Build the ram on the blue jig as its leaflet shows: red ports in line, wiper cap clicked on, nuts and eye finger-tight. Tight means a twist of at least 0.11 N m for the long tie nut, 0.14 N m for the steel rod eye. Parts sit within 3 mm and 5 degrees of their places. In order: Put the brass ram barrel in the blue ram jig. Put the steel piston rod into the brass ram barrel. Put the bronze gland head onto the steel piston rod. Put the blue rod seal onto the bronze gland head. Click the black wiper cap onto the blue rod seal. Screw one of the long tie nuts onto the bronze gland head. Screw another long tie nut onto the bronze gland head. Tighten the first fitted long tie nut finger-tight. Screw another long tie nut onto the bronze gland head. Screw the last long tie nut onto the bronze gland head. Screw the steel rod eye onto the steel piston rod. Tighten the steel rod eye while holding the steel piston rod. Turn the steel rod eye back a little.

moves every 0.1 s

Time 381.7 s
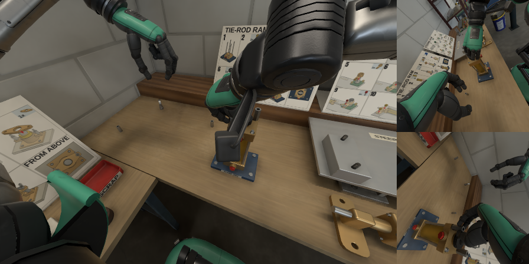C544 R518551311542586528433508574007t516536624i524558625m506558625r490540562l479539556e595501250 L472532339500600500400500507040t515480625i523426625m506425626r490459566l478461560e394520292 E524536

R497499505500561500500t502524490i497487495m500488494r500500497l500500498e437477528
R498499506500562500500r500500497l500500498e435484525
R499499506500561499500l500501498e440497523
R501500505500560499500t502524489r500501498l500501498e446509522
R501500504500552499500e457513517
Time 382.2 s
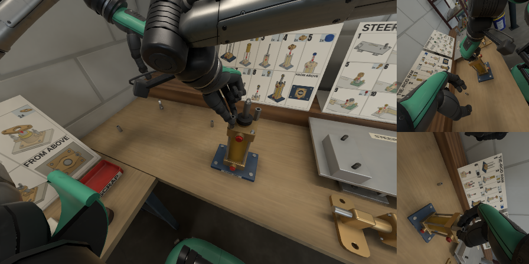C544 R518551311545586478532508594006t515536624i523557625m507558625r491540558l479540552e566497263 L472532339500600500400500507040t515480625i523426625m506425626r490459566l478461560e394520292 E524536

R501500503499540500500e468508510
R501499501499526500500t501513496i499494498m499494497e479502504
R500499500500513500500t500500501i500501500m500499500r500500501l500500501
R499500499500497500500t500499500m500501500
R498500498500479500500t500499500i500501500m500501500e512490493
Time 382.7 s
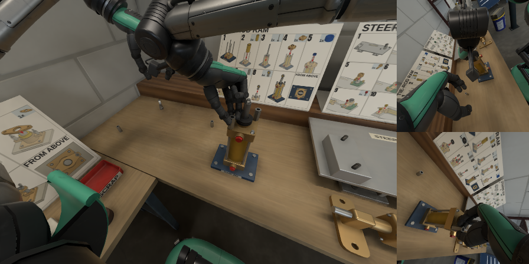C544 R518551312534586462566507575010t515534624i524559625m507560626r491541558l479540552e557499265 L472532339500600500400500507040t515480625i523426625m506425626r490459566l478461560e394520292 E524536

R498500496500463500500t500498499i500501499m500501499
R498499495500451500500t500498500i500502500m500501499
R499499494500444500500t500498500
R501499494500440500500t500499500e557500479
R502500494500439500500e563508475
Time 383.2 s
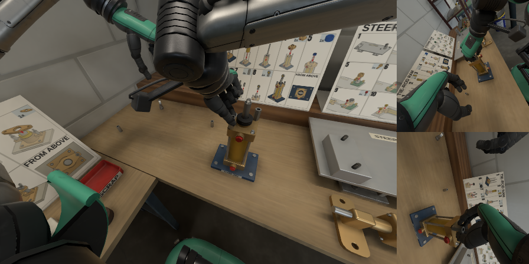C544 R518551311551586500488508599014t515532624i524561625m507561625r491541558l478540553e576495258 L472532339500600500400500507040t515480625i523426625m506425626r490459566l478461560e394520292 E524536

R503500494500439500500m500501500r500499500e564519473
R504500494500441500500i500501500r500500502l500499503e561529472
R505500496500444501500t500499500r500500502l500499504e554533471
R505500498500450501500t500502501i500496501m500496501r499500507l500499506
R504500500500461501500t500503501i500496501
